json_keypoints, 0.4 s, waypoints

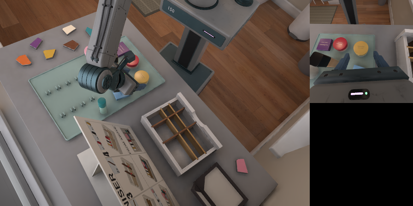R 549 42 61, -69 7 -72, 10 99 0, 74. Camera 904 291 721, -44 -18 -88, -60 78 14
{"arm": {"points": [631.6, 33.7, 147.3, 543.7, -4.5, 61.1, 553.5, 89.0, 61.0]}}

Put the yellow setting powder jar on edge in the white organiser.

{"arm": {"points": [613.5, 33.6, 111.3, 525.9, -1.2, 25.2, 535.0, 85.2, 24.9]}}
